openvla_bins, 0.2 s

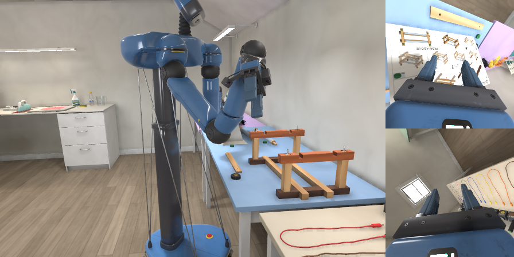R 157 -60 631, -14 79 -60, 41 59 69, 54. L 206 -117 1916, 15 71 69, -18 -67 72, 60. Base. Camera 1371, -3 -97 -23

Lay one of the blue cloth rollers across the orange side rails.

128 128 128 128 128 128 147 128 128 128 128 128 128 162 128 128 131
